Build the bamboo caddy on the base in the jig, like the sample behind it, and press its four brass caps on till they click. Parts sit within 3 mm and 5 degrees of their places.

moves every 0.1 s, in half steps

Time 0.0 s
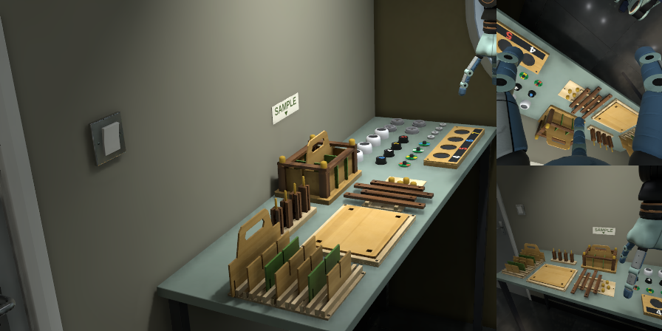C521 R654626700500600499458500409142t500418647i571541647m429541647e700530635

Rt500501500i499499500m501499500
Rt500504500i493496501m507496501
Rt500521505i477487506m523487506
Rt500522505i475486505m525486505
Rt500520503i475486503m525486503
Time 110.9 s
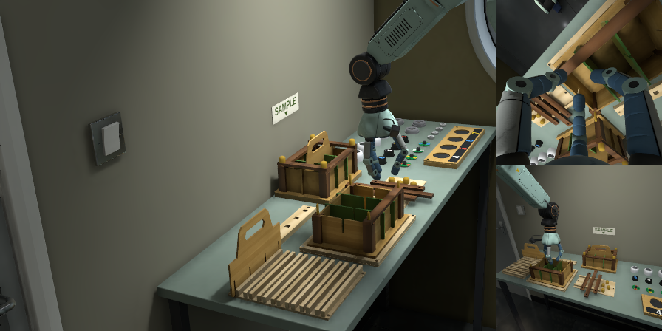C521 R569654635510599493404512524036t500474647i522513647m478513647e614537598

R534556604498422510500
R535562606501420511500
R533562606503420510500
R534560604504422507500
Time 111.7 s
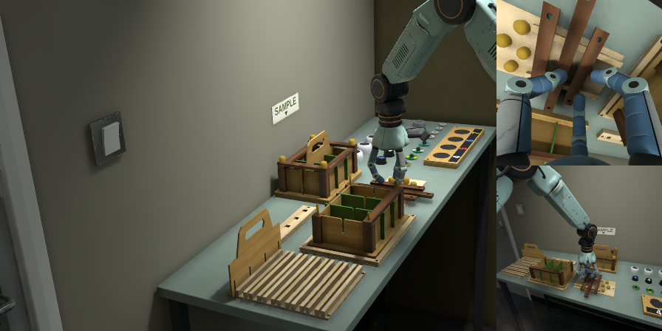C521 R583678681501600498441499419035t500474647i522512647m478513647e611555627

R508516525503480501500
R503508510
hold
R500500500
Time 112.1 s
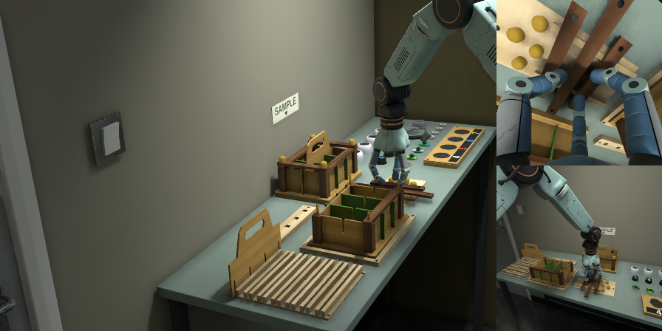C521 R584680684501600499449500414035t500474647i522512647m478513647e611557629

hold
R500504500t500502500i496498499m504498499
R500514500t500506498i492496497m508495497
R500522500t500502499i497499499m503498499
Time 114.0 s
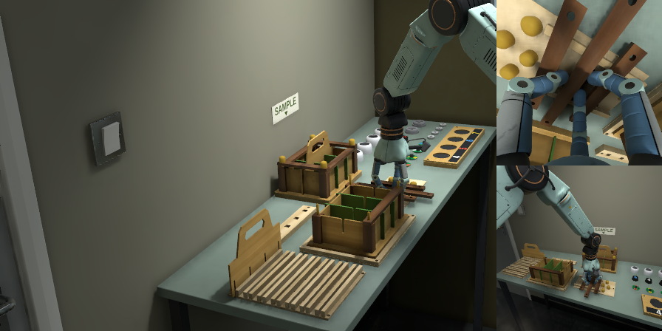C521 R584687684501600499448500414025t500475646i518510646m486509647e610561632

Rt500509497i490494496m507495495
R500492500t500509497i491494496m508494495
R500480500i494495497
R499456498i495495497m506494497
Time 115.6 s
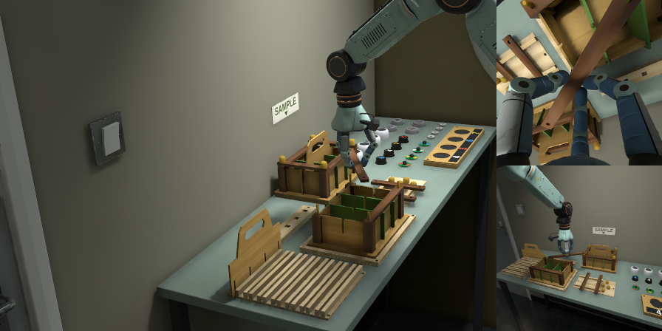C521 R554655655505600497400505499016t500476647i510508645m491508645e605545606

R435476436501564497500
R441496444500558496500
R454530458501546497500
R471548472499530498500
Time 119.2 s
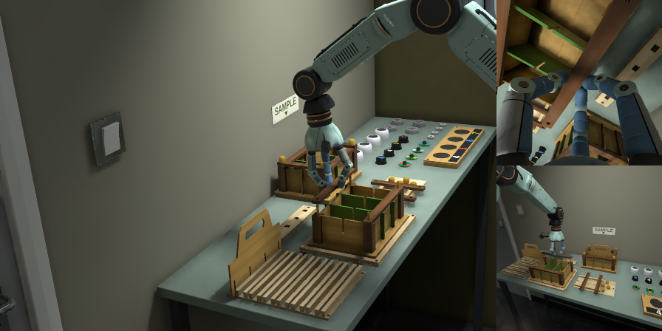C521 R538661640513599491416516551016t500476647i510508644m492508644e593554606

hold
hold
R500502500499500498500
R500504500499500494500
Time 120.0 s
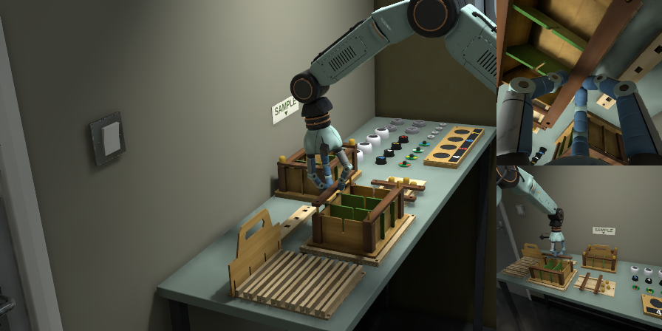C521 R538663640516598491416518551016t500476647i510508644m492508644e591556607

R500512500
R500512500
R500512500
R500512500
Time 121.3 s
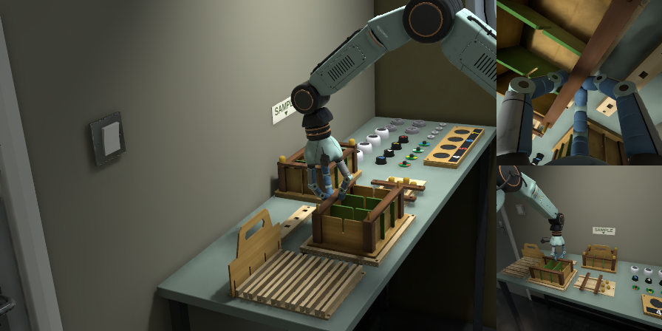C521 R538670640516598491416518551015t500476647i509507644m492508644e589559608

Rt500499500i501500500m499500500
Rt500497500i503501500m498501500
Rt500496499i504502500m496502500
Ri504502500
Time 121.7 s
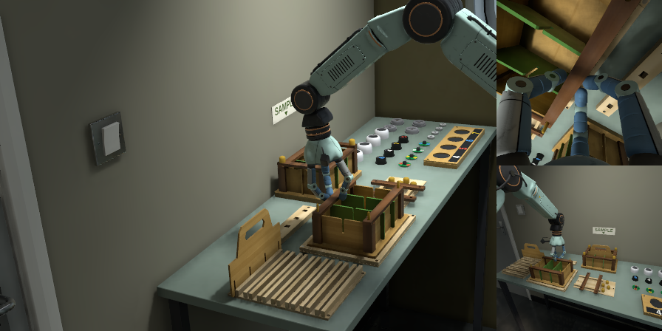C521 R538670640516598491416518551020t500472647i511509644m490509643e589559608

Rt500499500i505503501m494503501
Rt500503501i507503502m492503502
R500492500t500503500i507503502m492503502
R500478500i506502502m494502502
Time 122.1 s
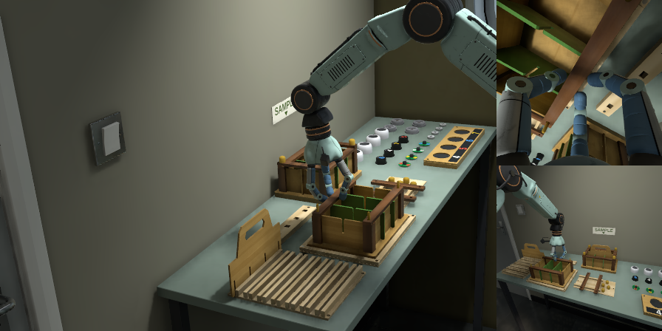C521 R538669640516598491416518551030t500473647i518512645m482512645e590559608

R496454497500502500500m496501501
R490428489502506499500
R473426469504518500500
R446446442508534503500i501500500
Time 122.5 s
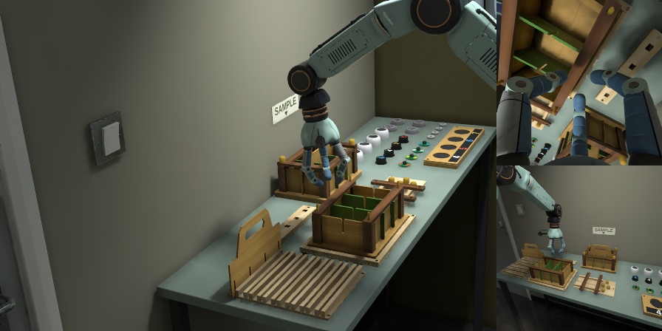C521 R535656637515598491420517557034t500474646i521513646m479513646e592554604

R428470422509546504500m499500500
R420488415509550504500
R419496413509550504500
R418498411509550504500
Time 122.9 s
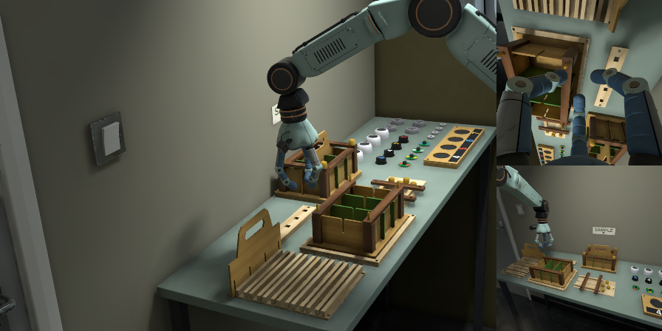C521 R518652619510599495445510583035t500474646i522513646m478513646e587555595

R417498410507552505500
R419498413506552508500
R420500417506550508500
R429500424505546506500
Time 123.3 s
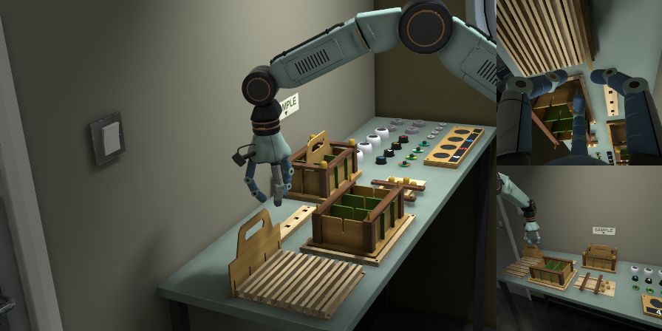C521 R500651600504600498480502598035t500474646i522513646m478513646e579561587

R442498437503538505500
R462498459501524506500
R480500479500514504500
hold
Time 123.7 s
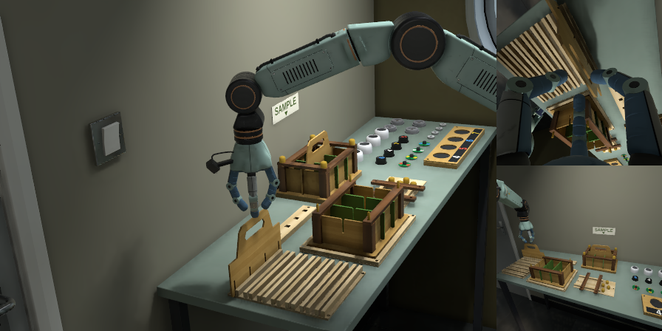C521 R491651590501600500501500600035t500474646i522513646m478513646e575566582

hold
hold
R500506500t500510500i496498500m508495500
R500516500
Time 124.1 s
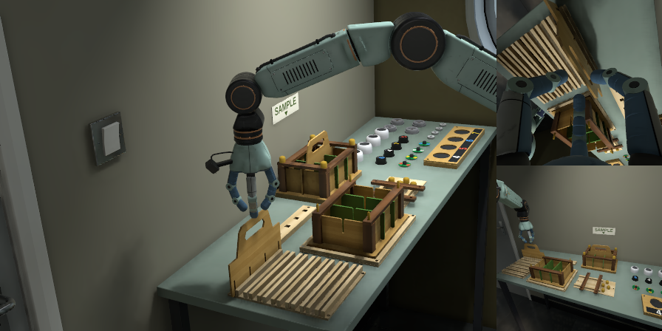C521 R491652590501600499502500600032t500477646i521513646m479512646e574566582

R500526500t500505500i496497500m504498500
R500532500t500502500i496497500m503498500
R500528500i496497500
R500520500t500502499i498499499m502499499
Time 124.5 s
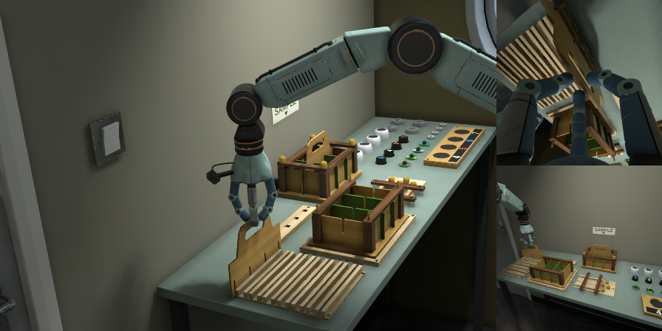C521 R491658590501600499501501600019t500483646i516509647m485508647e573568582

Rt500506498i494497497m507496497
Rt500501499i498499499m502499499
R500500500t500503499i495497498m505497498
Rt500497502i501501502m497502502
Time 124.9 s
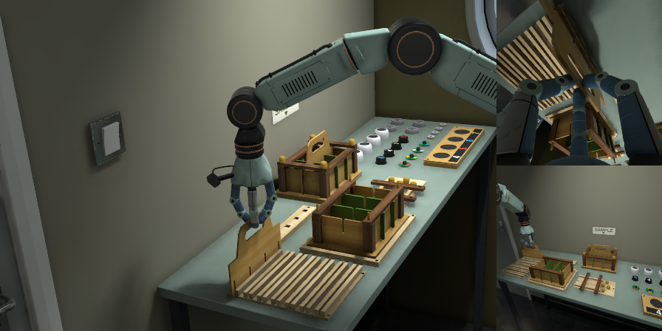C521 R491659590501600499501501600010t500487645i512507645m490506644e573569582

Rt500502502i499500502m501500502
Ri499499502m501500502
Rt500505500i497498500m503498500
Rt500506500i496497500m504497500
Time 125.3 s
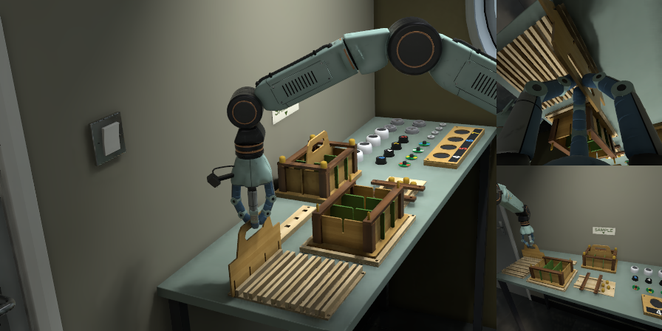C521 R491659590501600499501501600007t500489647i511506647m490506647e573569582

Rt500506500i499500500m504497500
Rt500500499m505498500
Rt500502499i497498499m502500499
Rt500508496i489493494m508496495
Rt500514493i483489489m514492490
Rt500516491i479487486m519490487
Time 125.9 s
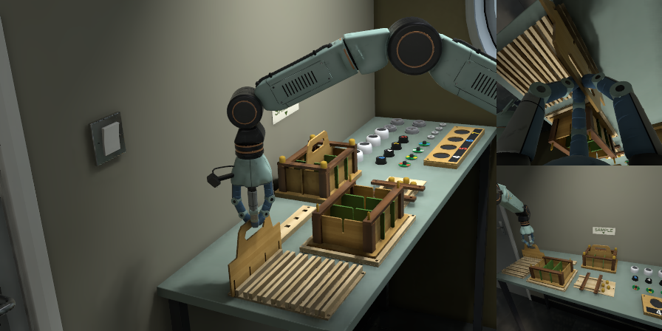C521 R491659589501600499501501600001t500493646i510506647m494503646e573569582

R500498500m518490487
R500486500
R500470500
R501444502
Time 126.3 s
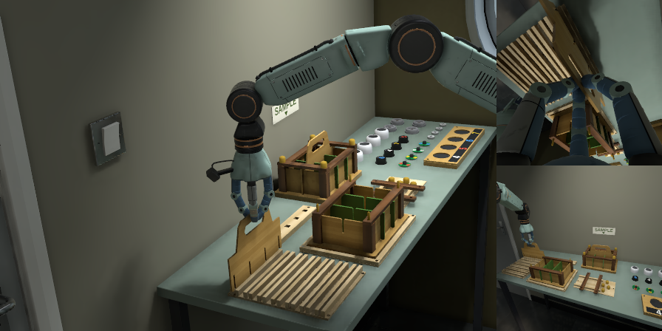C521 R491654590501600499501501600000t500493646i509506647m494503646e574568582

R506422504
R521410512i481488487
R538410523
R556428537502500499500
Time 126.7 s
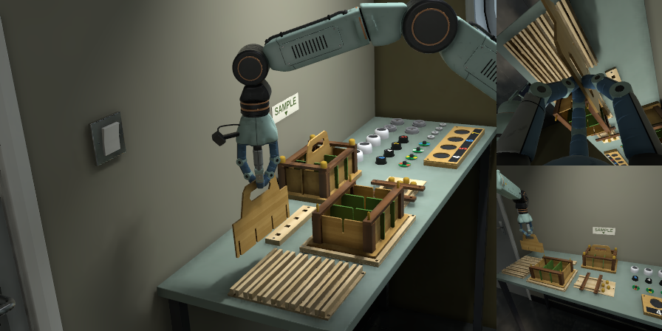C521 R497636593500600500501500600000t500493646i509506647m494503646e580559583

R572446547
R581464551500500500500
R585474554501500502500
R586478556
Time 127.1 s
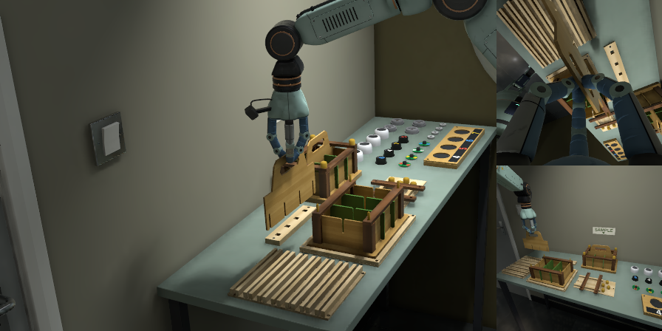C521 R515628605499600500501500600000t500493646i509506647m494503646e596545586

R588478555
R588478555
R586476556502500499500
R586478556503500501500
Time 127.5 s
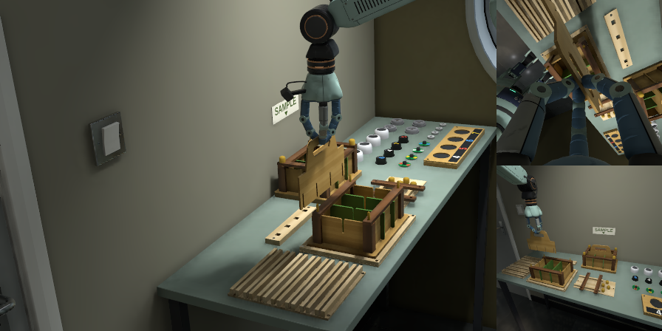C521 R534623617498600501501499600000t500493646i509506647m494503646e611536587

R586482556
R585500554
R579522550
R556550537
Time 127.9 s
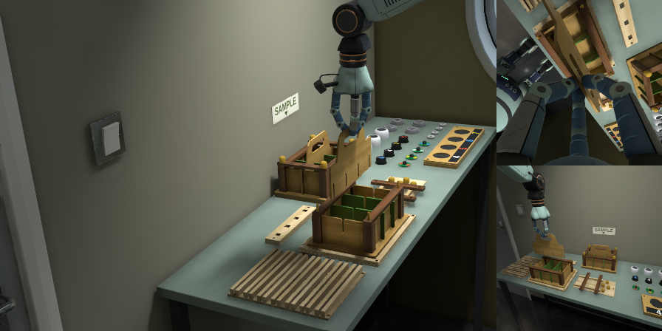C521 R551625629497600501501499600000t500493646i509506647m494503646e622531586

R532568520
R513560509
R504538503
R502518499
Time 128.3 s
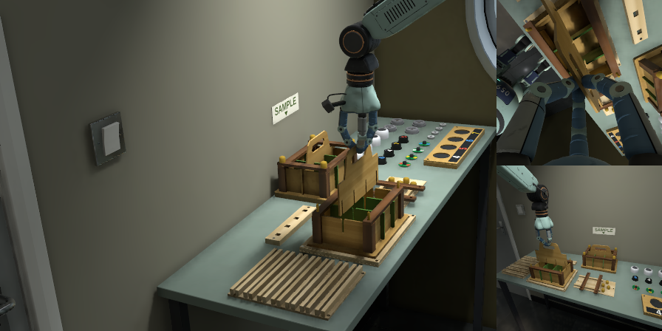C521 R554636630498600501501499600000t500493646i509506647m494503646e620532589

R500504500501500502500
hold
hold
R500502500499498498500
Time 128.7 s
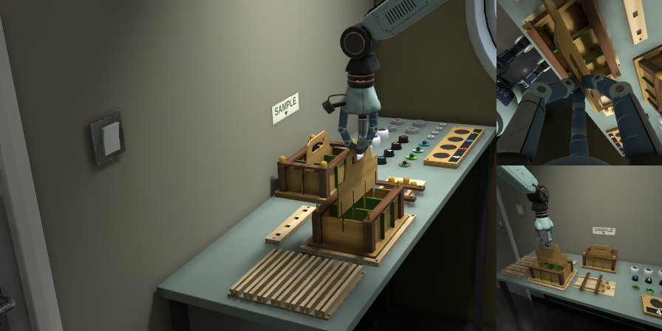C521 R554637630497600501501499600000t500493646i509506647m494503646e620532589

R499506498497494499500
R499516498497494499500
R500528500499496498500
R500538500
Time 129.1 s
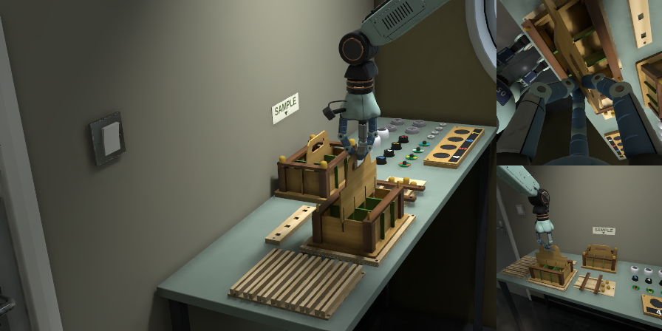C521 R554641630499600500497500600000t500493646i509506647m494503646e618533590

R500544500
R500538500
R500530500
R502534499
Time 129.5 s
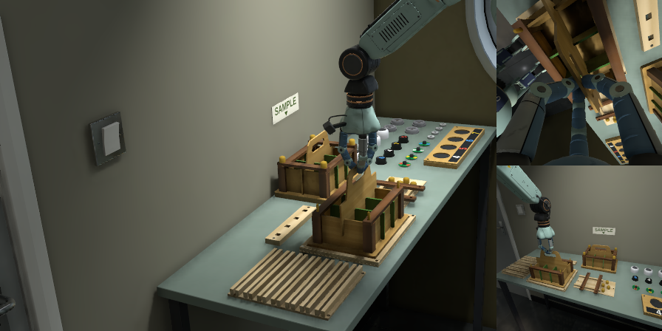C521 R554649630499600500497500600000t500493646i509506647m494503646e615535592

R502540499
R500534500
R498522501
R500512500
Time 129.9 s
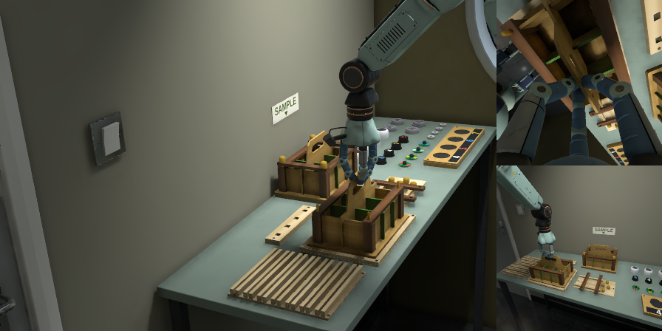C521 R554656630499600500497500600000t500493646i509506647m494503646e611537594

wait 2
Rt500511494i485491491m513493491
R500498500t500504498i495497497m505498497
Rt500499500i501500500m499501500
Rt500497500i503501500m498501500
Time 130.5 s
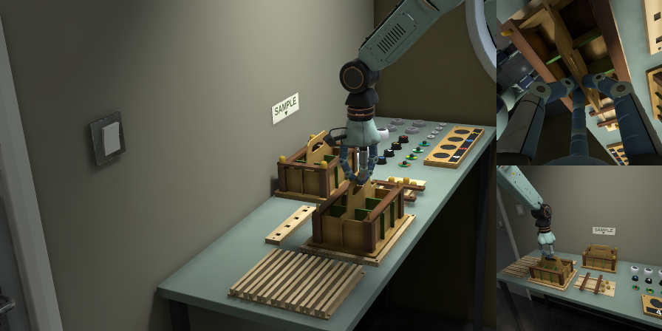C521 R554656630498600500497500600004t500492647i511507647m493504646e611537594

Rt500495500i504502500m496502500
Rt500493500i505502499m495504500
Ri503501499m495504500
Ri500499500m496503501
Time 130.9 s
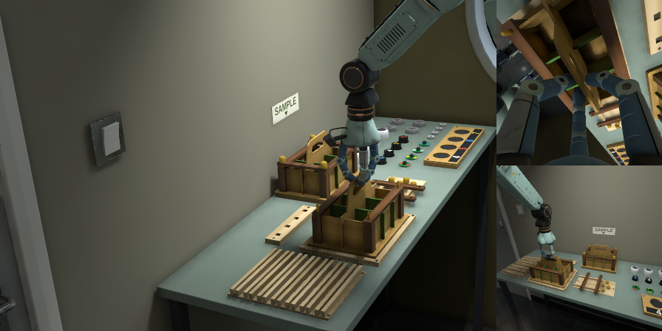C521 R554656630498600500497500600015t500485647i515509646m488507646e611537594

R500492500t500489500i507504500m490506501
R500480500
R502460504m493504500
R504434509500502500500
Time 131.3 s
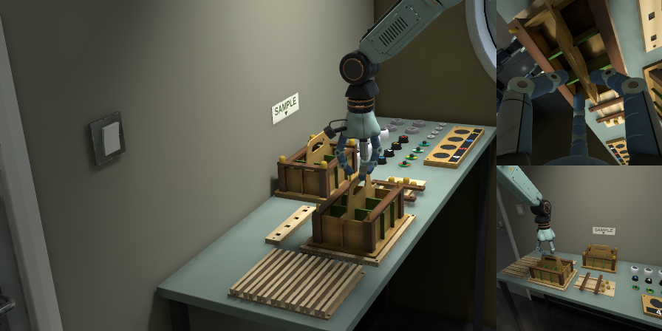C521 R554649631498600500498500600033t500475647i521512646m479512647e614536593

R513440527500510500500
R531476554499518498500
R540514576499524498500
R544540583499528498500
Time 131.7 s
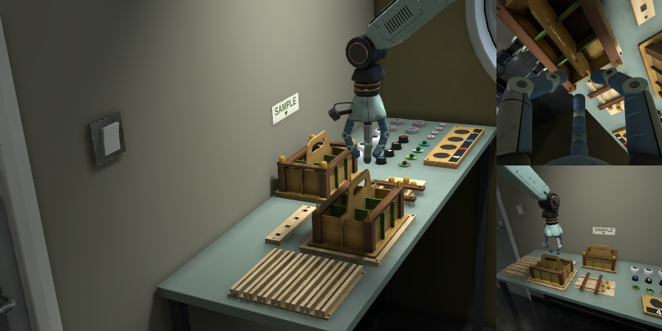C521 R561646643499600500512501599035t500475647i522513646m478513647e617535595

R546550582500528500500
R545550581500526500500
R546552582501526497500
R545552581501528497500
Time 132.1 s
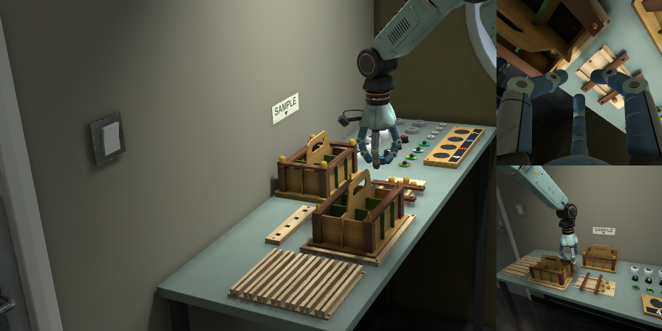C521 R571657661500600499532501595035t500475647i522513646m478513647e614540606

R544554579502528499500
R543558577502526499500
R534564564502520499500
R525576546502516499500
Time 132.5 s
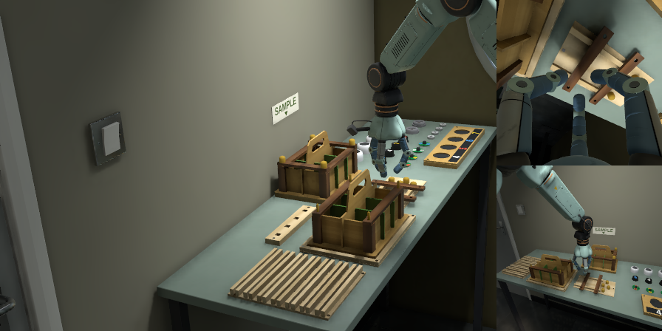C521 R579671677500600499549501587035t500475647i522513646m478513647e612549620

R515568526502508499500
R505548511
R501526502
R499510498
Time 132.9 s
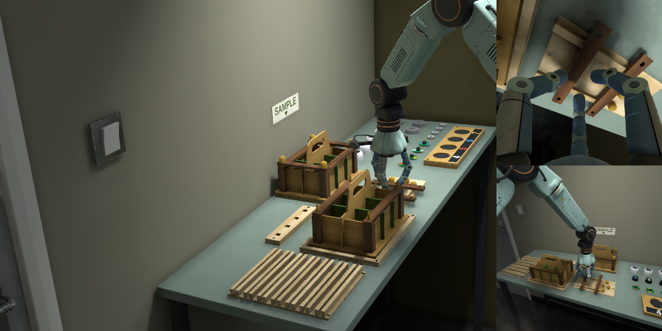C521 R580680679501600499551500586035t500475647i522513646m478513647e610555626

hold
hold
R500500500500502500500
hold
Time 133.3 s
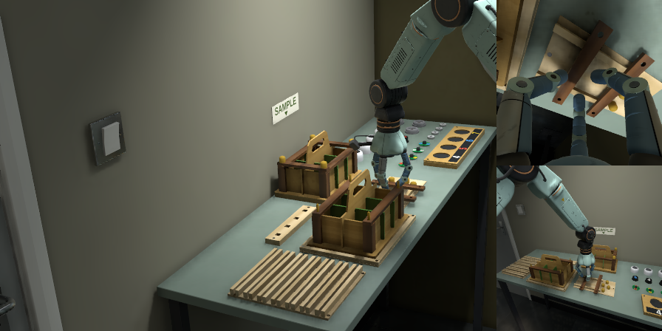C521 R580680679501600499551500586035t500475647i522513646m478513647e610555626

hold
R500508500
R500518500
R500524500
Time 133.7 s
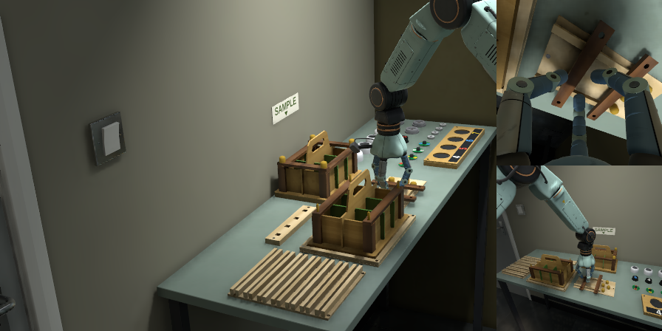C521 R580683679501600499551500586035t500475647i522513646m478513647e609556627

R500526500
R499522498
R499516498
R500508500
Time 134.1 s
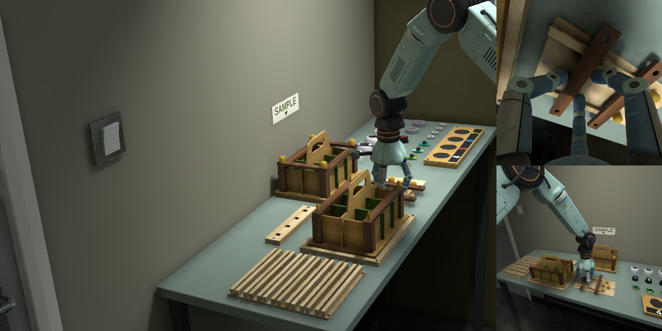C521 R580687678501600499551500586035t500475647i522513646m478513647e608559629

hold
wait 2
Rt500505500i496498500m504498500
hold
Rt500505500i496498500m504498500
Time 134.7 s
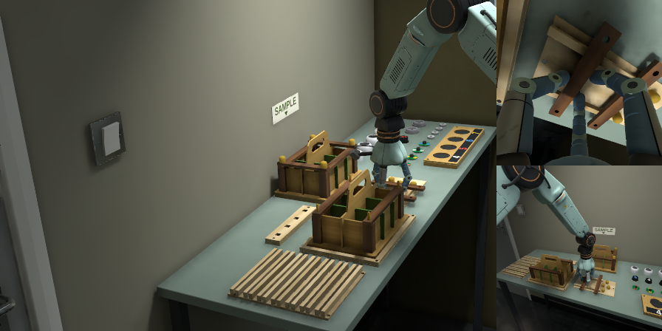C521 R580687679501600499551500586030t500478647i520512647m480512647e608559629

Rt500500499i496497500m500499500
Ri496497500
Ri495496500
Rt500504499i498498498m504497498
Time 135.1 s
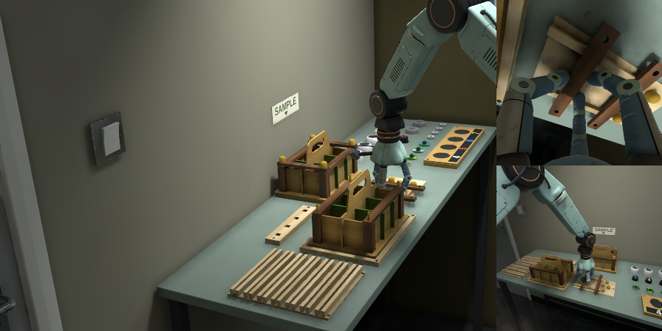C521 R580687679501600499551500586027t500476646i516510647m480511647e608559629

Rt500508498i495496497m508495497
R500494500i496497497
R500482500i497496498m504496498
R500460500i496495497m503496498
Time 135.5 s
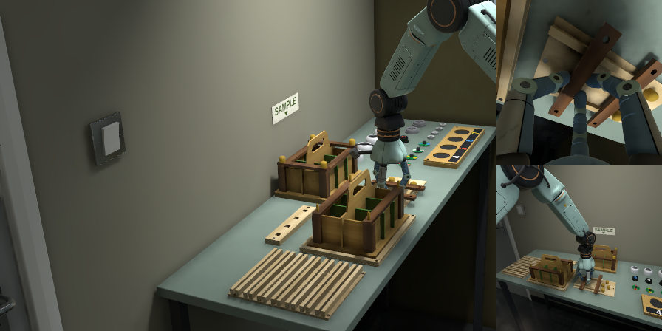C521 R580686679501600499551500586022t500478647i514510646m486510645e608558628

R500434500
R499414498
R496402493i499496499
R488406481
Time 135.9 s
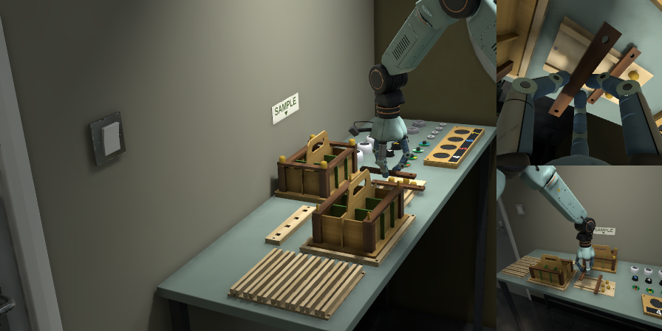C521 R580668678500600500551500586021t500478647i513510645m486510645e613549620

R477414462498500501500
R464432442i497496498m503497498
R456454426498500501500
R452472417496500502500
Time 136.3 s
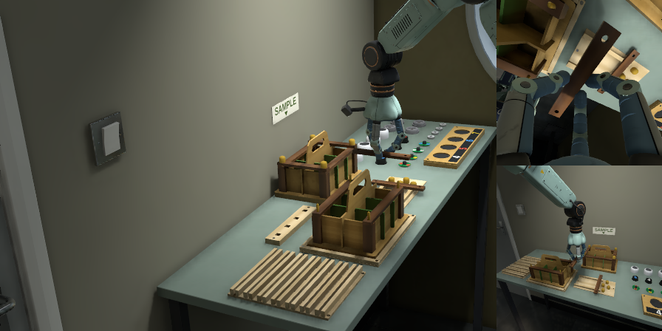C521 R573653666500600499551501586021t500478647i513510645m487510645e615541609

R447480412
R450484413496500500500
R449484411
R448486414496500502500m501496499
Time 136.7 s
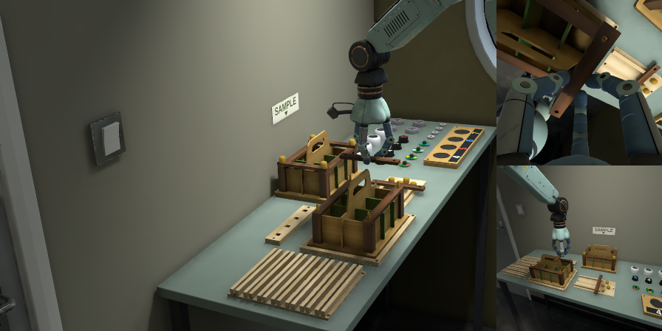C521 R562649647500600497551502586021t500478647i513510645m487510645e615537599

R447486412
R450486413496500502500
R450486413495500503500
R451498415
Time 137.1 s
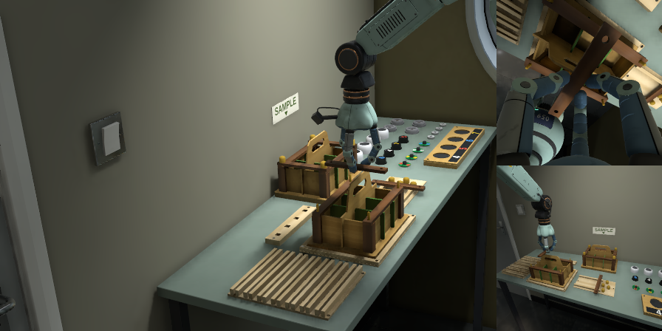C521 R552646630499600496551504586021t500478647i513510645m487510645e614535592

R451516419496500502500
R460540433
R473564455
R487564478499500503500
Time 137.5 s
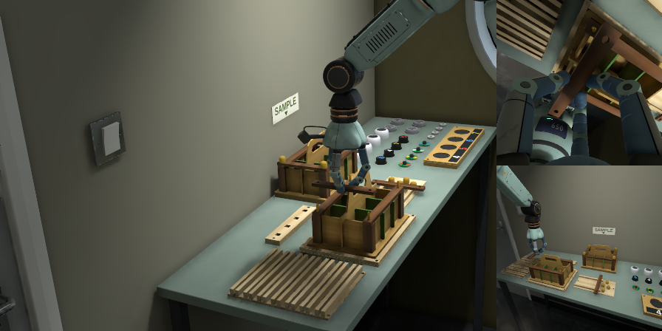C521 R543654612498600494551506586021t500478647i513510645m487510645e607538590

R496548491
R499524498
R502510499
hold
